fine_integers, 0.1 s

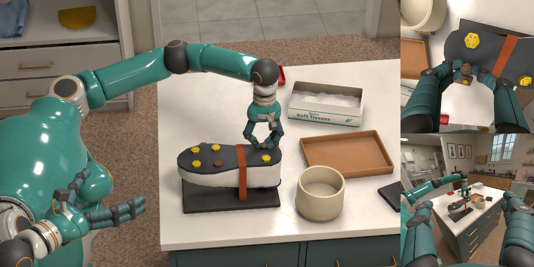R 283 -250 450, 54 84 -7, 84 -54 1, 126, tips 0 -75 146, 12 74 147, -12 74 147. L 560 243 160, 0 0 -100, -95 -32 1, 14, tips 0 16 146, 12 -15 147, -12 -15 147. Base. Camera 603 -1137 1364, -12 75 -65, 99 12 -4
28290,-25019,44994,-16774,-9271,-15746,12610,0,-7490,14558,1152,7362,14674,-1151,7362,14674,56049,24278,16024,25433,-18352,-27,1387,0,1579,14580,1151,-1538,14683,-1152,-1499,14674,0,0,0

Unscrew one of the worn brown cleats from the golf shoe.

28264,-25051,45005,-16770,-9272,-15751,12610,0,-7487,14559,1151,7360,14675,-1152,7360,14675,56122,24206,16124,29012,-11906,-7,28,0,306,14104,1152,-566,14313,-1151,-536,14307,2,-22,-1
